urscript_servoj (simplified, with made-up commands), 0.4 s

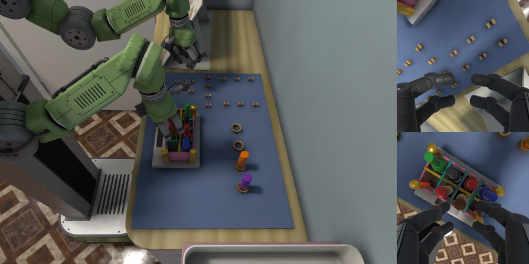R joints -19 -39 79 78 58 -142 133, 410 -73 1017, 11 9 -99, 53 -85 -1, 38, tips 18 -27 146, 18 28 146, -18 23 146, -18 -23 146. L joints 3 -26 66 79 125 142 82, 462 215 999, 14 0 -99, -76 64 -11, 21, tips 18 18 130, 18 -19 131, -18 -19 131, -18 19 131. Torso joints 807. Base. Camera 480 -461 1570, 2 55 -83, 100 -1 2
right: servoj([-0.3294, -0.6811, 1.3810, 1.3529, 1.0086, -2.4704, 2.3221])
right: rq_move(178)
right: set_thumb([0.018, -0.027, 0.146])
right: set_index([0.018, 0.028, 0.146])
right: set_middle([-0.018, 0.023, 0.146])
right: set_ring([-0.018, -0.023, 0.146])
left: servoj([0.0516, -0.4625, 1.1528, 1.3724, 2.1815, 2.4792, 1.4247])
left: rq_move(212)
left: set_thumb([0.018, 0.018, 0.130])
left: set_index([0.018, -0.019, 0.131])
left: set_middle([-0.018, -0.019, 0.131])
left: set_ring([-0.018, 0.019, 0.131])
set_torso([0.807])
set_base([0.000, 0.000, 0.0000])

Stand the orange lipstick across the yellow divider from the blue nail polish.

right: servoj([-0.2106, -0.3630, 1.3336, 1.0912, 1.0332, -2.5059, 2.3255])
right: rq_move(184)
right: set_thumb([0.018, -0.025, 0.146])
right: set_index([0.018, 0.025, 0.146])
right: set_middle([-0.018, 0.024, 0.146])
right: set_ring([-0.018, -0.024, 0.147])
left: servoj([0.0514, -0.4625, 1.1621, 1.3672, 2.1753, 2.4871, 1.4189])
left: set_index([0.018, -0.020, 0.131])
left: set_middle([-0.018, -0.018, 0.131])
set_torso([0.804])
